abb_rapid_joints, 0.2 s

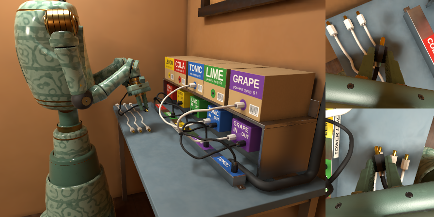R joints 7 -3 -22 116 41 -150 142, 373 -173 933, 20 -26 -95, -92 -39 -9, 20. L joints 5 4 -27 120 25 -142 121, 376 213 947, 33 43 -84, 79 -62 -1, 20. Torso joints 438. Base. Camera 127 -1250 1253, 29 91 -28, 95 -31 -1
T_ROB_R: MoveAbsJ [6.8,-2.6,-21.8,115.9,41.1,-150.2,142.3], vmax, fine, tool0;
T_ROB_R: g_MoveTo 19.7;
T_ROB_L: MoveAbsJ [4.5,3.7,-26.6,119.7,25.1,-141.8,120.9], vmax, fine, tool0;
T_ROB_L: g_MoveTo 19.7;
Set_torso [438.4];
Set_base [0.0,0.0,0.0];

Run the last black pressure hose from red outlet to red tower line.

T_ROB_R: MoveAbsJ [9.3,-4.8,-21.0,113.4,48.5,-149.5,148.6], vmax, fine, tool0;
T_ROB_R: g_MoveTo 0.0;
T_ROB_L: MoveAbsJ [6.3,4.9,-28.4,120.0,27.6,-140.8,117.3], vmax, fine, tool0;
T_ROB_L: g_MoveTo 0.0;
Set_torso [439.5];
Set_base [-0.2,0.2,0.0];
